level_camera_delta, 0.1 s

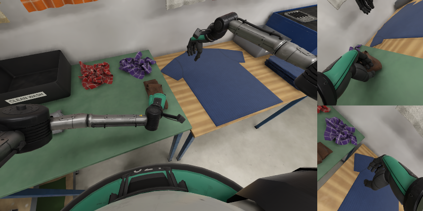R 182 400 589, 0 100 0, -42 0 91, 34, tips 15 22 124, 21 72 125, 4 71 125, -12 72 121, -27 74 109. L 16 542 371, 4 94 33, -13 34 -93, 13, tips 15 -33 124, 21 -62 125, 4 -60 125, -12 -61 122, -28 -62 109. Base. Head -9 54. Camera 1423, 0 83 56, 100 0 0

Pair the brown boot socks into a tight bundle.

R500500500500500500499t500500500i500501500m500500500r500500500l500500500 L500501501511500499493t500496500i500504500m500504500r500503500l500503500 B500500500
